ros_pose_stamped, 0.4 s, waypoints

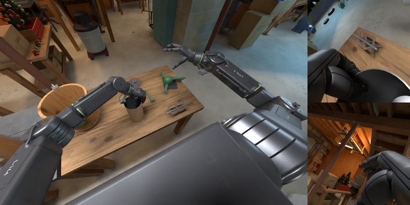R 502 -312 388, 53 64 -56, 51 29 81, 81, tips 13 -10 103, 18 89 104, 3 90 105, -10 90 102, -24 88 86. L 475 -121 164, -1 -1 -100, 18 98 -1, 0, tips 14 -34 104, 17 -44 105, 4 -42 105, -10 -38 102, -23 -41 92. Base. Camera 118 -33 695, 50 -24 -83, -44 -90 0
right_pose: {position: {x: 0.5022, y: -0.3124, z: 0.3879}, orientation: {x: 0.387, y: 0.795, z: 0.454, w: 0.111}}
right_gripper: {position: 0.0806}
right_thumb: {thumb_x: 0.0125, thumb_y: -0.0104, thumb_z: 0.1033}
right_index: {index_x: 0.0177, index_y: 0.0891, index_z: 0.1042}
right_middle: {middle_x: 0.0034, middle_y: 0.0897, middle_z: 0.1053}
right_ring: {ring_x: -0.0105, ring_y: 0.0900, ring_z: 0.1022}
right_little: {little_x: -0.0236, little_y: 0.0879, little_z: 0.0857}
left_pose: {position: {x: 0.4746, y: -0.1212, z: 0.1637}, orientation: {x: -0.093, y: -0.996, z: 0.003, w: 0.004}}
left_gripper: {position: 0.0000}
left_thumb: {thumb_x: 0.0137, thumb_y: -0.0344, thumb_z: 0.1038}
left_index: {index_x: 0.0175, index_y: -0.0440, index_z: 0.1045}
left_middle: {middle_x: 0.0040, middle_y: -0.0421, middle_z: 0.1050}
left_ring: {ring_x: -0.0102, ring_y: -0.0376, ring_z: 0.1017}
left_little: {little_x: -0.0234, little_y: -0.0408, little_z: 0.0916}
base: {forward: 0.0000, left: 0.0000, turn_left: 0.000}

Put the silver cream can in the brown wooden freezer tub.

right_pose: {position: {x: 0.5021, y: -0.3124, z: 0.3880}, orientation: {x: 0.387, y: 0.795, z: 0.454, w: 0.111}}
right_thumb: {thumb_x: 0.0125, thumb_y: -0.0103, thumb_z: 0.1033}
right_index: {index_x: 0.0178, index_y: 0.0890, index_z: 0.1043}
right_middle: {middle_x: 0.0033, middle_y: 0.0896, middle_z: 0.1053}
right_ring: {ring_x: -0.0106, ring_y: 0.0899, ring_z: 0.1022}
right_little: {little_x: -0.0236, little_y: 0.0878, little_z: 0.0858}
left_pose: {position: {x: 0.4745, y: -0.1210, z: 0.2087}, orientation: {x: -0.093, y: -0.994, z: -0.058, w: -0.003}}
left_thumb: {thumb_x: 0.0183, thumb_y: -0.0692, thumb_z: 0.0811}
left_index: {index_x: 0.0162, index_y: -0.0242, index_z: 0.0936}
left_middle: {middle_x: 0.0042, middle_y: -0.0300, middle_z: 0.0974}
left_ring: {ring_x: -0.0097, ring_y: -0.0351, ring_z: 0.0996}
left_little: {little_x: -0.0234, little_y: -0.0410, little_z: 0.0917}
base: {forward: 0.0000, left: 0.0001, turn_left: 0.000}
